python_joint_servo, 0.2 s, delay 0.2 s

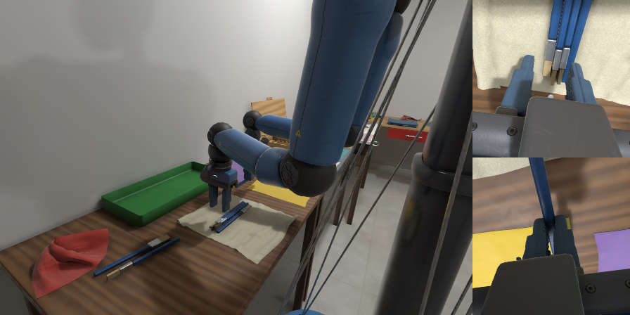R joints -7 0 97 0 -96 -83, 434 -174 73, 1 0 -100, 100 0 1, 11. L joints -25 -1 96 0 -95 -67, 400 68 66, 0 0 -100, -100 2 0, 38. Torso joints 777. Base. Camera -2 626 456, 50 -80 -32, -84 -54 4
right.servo_j([-0.118, -0.004, 1.686, -0.001, -1.677, -1.457])
right.gripper.move(0.011)
left.servo_j([-0.431, -0.013, 1.673, 0.000, -1.659, -1.164])
left.gripper.move(0.038)
torso.move(0.777)
base.move(0.000, 0.000, 0.000)

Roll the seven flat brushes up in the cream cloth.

right.servo_j([-0.236, -0.013, 1.693, -0.001, -1.676, -1.340])
right.gripper.move(0.005)
left.servo_j([-0.177, -0.012, 1.701, -0.007, -1.689, -1.459])
left.gripper.move(0.028)
